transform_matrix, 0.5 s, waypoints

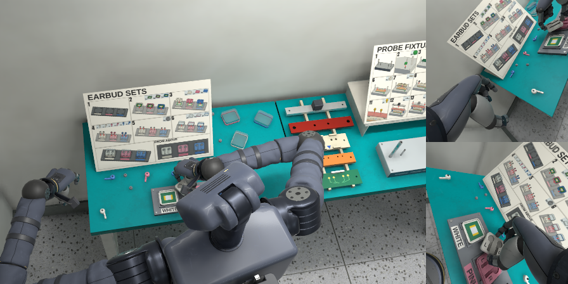R 410 -52 59, -8 1 -100, 91 40 -7, 28, tips 15 16 124, 15 74 125, 6 44 67, -10 41 60, -21 40 54. L 482 310 128, 0 -1 -100, -74 67 -1, 40, tips 15 -9 124, 15 -85 125, 6 -43 74, -10 -40 66, -21 -39 60. Base. Camera -299 273 1659, 44 -26 -86, -39 -92 7
right matrix: -0.397 0.914 -0.085 0.410 0.917 0.399 0.012 -0.052 0.045 -0.073 -0.996 0.059; gripper: 0.028; thumb: 0.015 0.016 0.124; index: 0.015 0.074 0.125; middle: 0.006 0.044 0.067; ring: -0.010 0.041 0.060; little: -0.021 0.040 0.054
left matrix: -0.674 -0.739 0.003 0.482 -0.739 0.674 -0.006 0.310 0.003 -0.006 -1.000 0.128; gripper: 0.040; thumb: 0.015 -0.009 0.124; index: 0.015 -0.085 0.125; middle: 0.006 -0.043 0.074; ring: -0.010 -0.040 0.066; little: -0.021 -0.039 0.060
base: 0.000 0.000 0.000

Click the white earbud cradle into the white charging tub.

right matrix: 0.137 0.987 -0.083 0.404 0.989 -0.132 0.064 0.004 0.052 -0.091 -0.995 0.054; gripper: 0.013; thumb: 0.015 0.021 0.123; index: 0.015 0.068 0.124
left index: 0.015 -0.084 0.125; middle: 0.006 -0.043 0.073; little: -0.021 -0.039 0.059
